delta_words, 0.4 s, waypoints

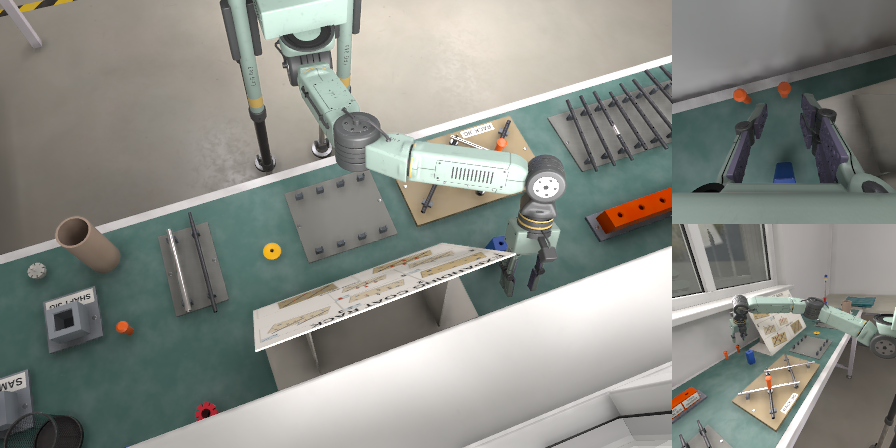R 402 974 309, 4 84 -54, -100 0 -7, 43. Base. Camera 1094, 2 91 41, 100 -2 0

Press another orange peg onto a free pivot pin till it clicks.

R down 14 near 1 B500500500
